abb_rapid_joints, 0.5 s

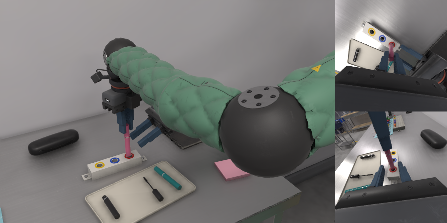R joints 16 -7 -25 90 35 -46 144, 816 205 76, 57 73 -37, 79 -62 1, 37. L joints 69 42 -82 91 -107 84 -156, 838 233 130, 1 0 -100, -42 -91 -1, 15. Torso joints 857. Camera 495 977 649, 25 -83 -50, -96 -28 0
T_ROB_R: MoveAbsJ [15.8,-6.7,-25.0,89.7,35.1,-45.7,144.1], vmax, fine, tool0;
T_ROB_R: g_MoveTo 37.0;
T_ROB_L: MoveAbsJ [68.7,41.8,-81.6,90.6,-106.8,84.0,-156.2], vmax, fine, tool0;
T_ROB_L: g_MoveTo 15.2;
Set_torso [856.6];

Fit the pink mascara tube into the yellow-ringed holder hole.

T_ROB_R: MoveAbsJ [15.7,-6.1,-24.9,92.5,32.1,-50.3,147.6], vmax, fine, tool0;
T_ROB_L: MoveAbsJ [69.4,41.7,-79.4,84.6,-105.6,85.2,-144.5], vmax, fine, tool0;
T_ROB_L: g_MoveTo 9.5;
